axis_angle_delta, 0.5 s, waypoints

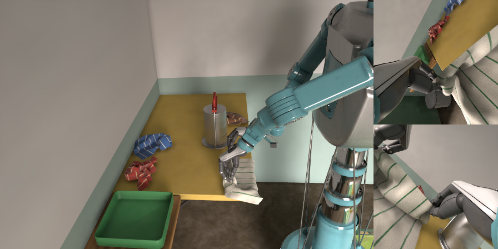R 468 -109 82, 66 10 -74, 74 11 67, 0, tips 14 39 125, 23 49 125, 4 47 125. L 470 107 84, -1 21 -98, -100 -5 0, 0, tips 11 -41 124, 23 -45 124, 4 -51 127. Base. Camera 447 1077 865, 15 -86 -48, -99 -13 -8

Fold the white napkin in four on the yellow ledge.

right position: -5.1 0.3 -2.5; rotation: 0.84 -0.32 -0.44 0.1; gripper: 0.0; thumb: 0.3 1.7 -0.6; index: -0.3 -1.2 -0.6; middle: 0.0 -0.5 -0.3
left position: -5.0 -0.2 -2.5; rotation: -0.81 -0.45 0.38 5.9; thumb: 0.6 -1.8 -0.7; index: -0.3 0.8 -0.4; middle: 0.1 1.0 -0.5
base: 0.0 0.1 0.0
